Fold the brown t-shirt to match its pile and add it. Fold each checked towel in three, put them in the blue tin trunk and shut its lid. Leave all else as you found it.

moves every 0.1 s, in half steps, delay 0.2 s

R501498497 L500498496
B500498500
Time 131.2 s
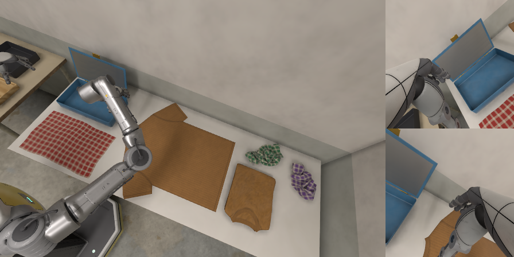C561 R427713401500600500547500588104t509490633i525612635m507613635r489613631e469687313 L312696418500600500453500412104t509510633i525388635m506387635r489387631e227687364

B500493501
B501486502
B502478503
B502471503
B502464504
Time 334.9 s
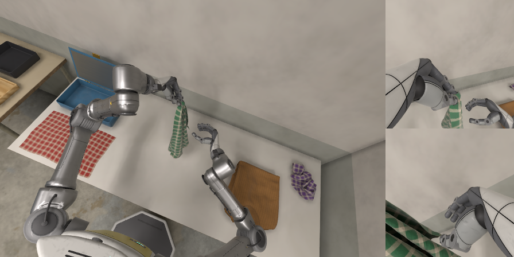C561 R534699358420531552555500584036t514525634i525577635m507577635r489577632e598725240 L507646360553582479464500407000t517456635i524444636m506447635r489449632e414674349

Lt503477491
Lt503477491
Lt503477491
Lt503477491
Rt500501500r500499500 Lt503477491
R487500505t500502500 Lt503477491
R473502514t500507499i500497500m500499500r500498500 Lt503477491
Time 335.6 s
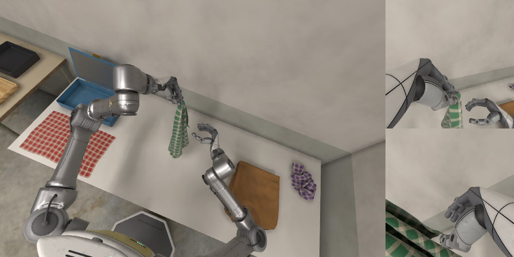C561 R534699358420531552555500584036t514525634i525577635m507577635r489577632e598725240 L508646360553582479464500407000t517456635i524444636m506447635r489449632e414674349

R464504518t500501500i500499500m500498500 Lt503477491
R463506519t500502500i500499500m500499500r500498500 Lt503477491
R463506519t500498500i500501500 Lt503477491
R465506520t499500500i500500501r500498500e477512530 Lt503477491
R475504513t500506499i500496500m500498500r500496500e482506523 Lt503477491
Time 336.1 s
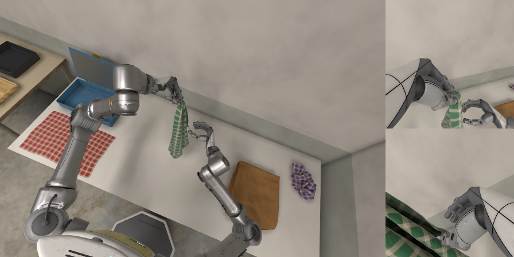C561 R528700361420531552554500584031t515528634i525575635m507575635r489575632e593728246 L507646361553582479464500407000t517456635i524444636m506447635r489449632e414674349

Rt501512497i499493498m500496499e492504511 Lt503477491
Rt500498500i500499499m500499500r500500499 Lt503477491
Rt499495501i500502500r500503500 Lt503477491
Lt503477491
R497498499i500501501 Lt503477491
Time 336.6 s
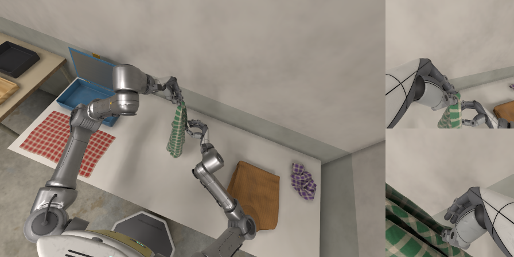C561 R523701365420531552555500584021t516535632i524571634m507573635r489571631e590730251 L507646360553582479464500407000t517456635i524444636m506447635r489449632e414674349

Lt503477491
Lt503477491
R499498498 Lt503477491
Lt503477491
Lt503477491
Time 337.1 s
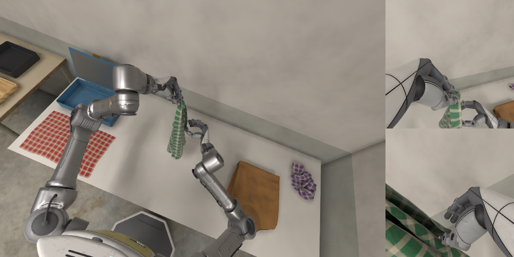C561 R523701365420531552555500584030t515528634i525574636m507574635r489574632e590730251 L507646360553582479464500407000t517456635i524444636m506447635r489449632e414674349

Lt503477491
Lt503477491
Lt503477491
Lt503477491
Rt500502500i500498500m500498500r500498500 Lt503477491
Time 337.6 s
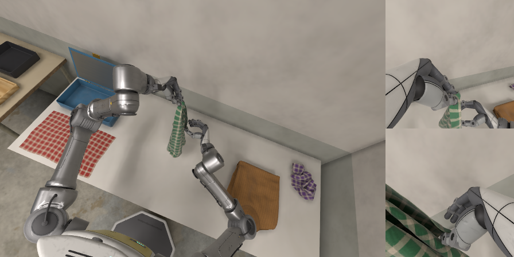C561 R524701365420531552555500584030t515528634i525574636m507574635r489574632e590730251 L507646360553582479464500407000t517456635i524444636m506447635r489449632e414674349

Rt500504499i500497499m500499500r500495500 Lt503477491
Rt500500501i500499500m500500501r500499500 Lt503477491
Rt500501500i500499500m500501500r500499500 Lt503477491
Rt500505499i500497499m500498499r500497500 Lt503477491
R498498496t500502500i500498500m500497500r500498500 Lt503477491
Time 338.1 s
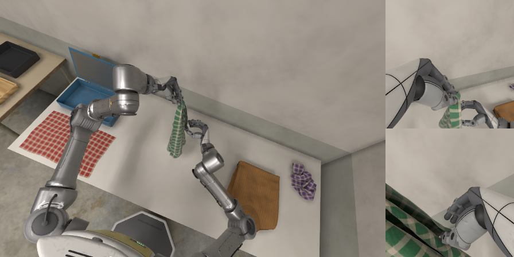C561 R524701365420531552555500584026t515531634i525571635m507573635r489571632e590730251 L507646360553582479464500407000t517456635i524444636m506447635r489449632e414674349

Rt500502500i500499500m500499500r500497500 Lt503477491
Rt500508498i500496499m500498499r500498500 Lt503477491
Rt500499500i500499500m500498500r500501500 Lt503477491
Rt500503499i500499500r500499500 Lt503477491
Rt499495501i500503501m500501501r500500499 Lt503477491
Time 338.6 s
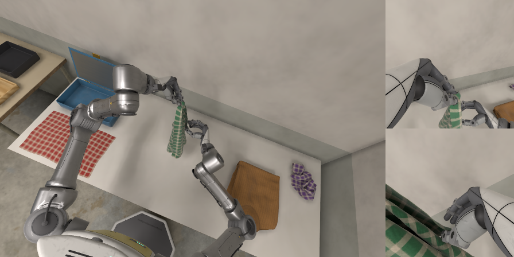C561 R524701365420531552555500584020t516534634i525569635m507571635r489568632e590730251 L507646360553582479464500407000t517456635i524444636m506447635r489449632e414674349

Rt500499501i500499500m500498500r500499500 Lt503477491
R496498497t500501500m500499500r500498500 Lt503477491
Rt500498500i500501500m500499500r500500501 Lt503477491
Rt499500500i500501500 Lt503477491
Rt500506498i500497499m500498499r500497500 Lt503477491
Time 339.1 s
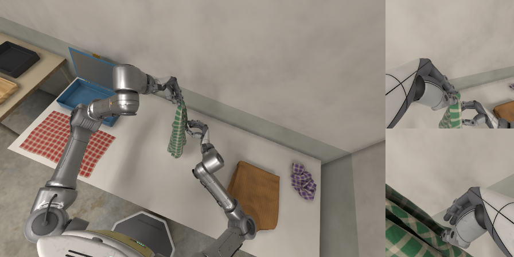C561 R523701365420531552555500584018t516534634i525568635m507569635r489567631e590730251 L507646360553582479464500407000t517456635i524444636m506447635r489449632e414674349

Rt501515496i499492498m500496498 Lt503477491
Rt502518494i499490497m500495498 Lt503477491
Rt499493502i500504501m500502501r500503500 Lt503477491
Rt498489504i501505502m500503502r500502500 Lt503477491
Rt498494502i500502501m500501501r500498500 Lt503477491
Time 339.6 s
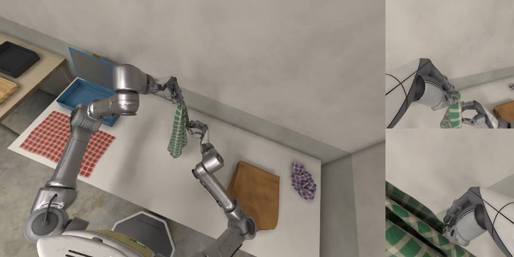C561 R523701364420531552555500584002t518546630i524562633m507565633r489564632e590730251 L507646360553582479464500407000t517456635i524444636m506447635r489449632e414674349

Rt499496502i500501501m500500501r500502500 Lt503477491
Rt500500501i500500501m500498501r500500499 Lt503477491
Rt500501500i500501500m499500500r500499500 Lt503477491
R498498496t501508498i500496499m500497499r500495500 Lt503477491
Rt500502500i500497500m500497500r500499500 Lt503477491
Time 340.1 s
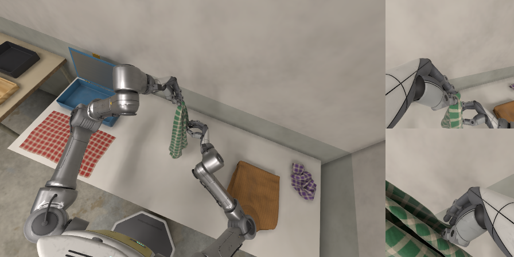C561 R523701364420531552555500584016t516535634i524567635m507567636r489566631e590730251 L507646360553582479464500407000t517456635i524444636m506447635r489449632e414674349

Rt500502500i500499500m500499500r500497500 Lt503477491
Rt500507498i500496499m500497499r500497500 Lt503477491
Rt500500501i500498500m500498500r500498500 Lt503477491
Rt499499500i500501500m500499500r500498500 Lt503477491
Rt500504498i500497499m500498499r500498500 Lt503477491
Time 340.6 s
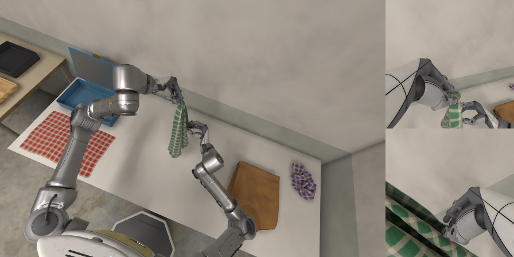C561 R523701364420531552555500584007t517541633i524564635m506564635r489562631e590730250 L507646360553582479464500407000t517456635i524444636m506447635r489449632e414674349

Rt501515494i499492497m500495498r500497500 Lt503477491
Rt501517494i499490497m500495498 Lt503477491
Rt501514495 Lt503477491
Rt501513495 Lt503477491
Rt501512495m500497499 Lt503477491
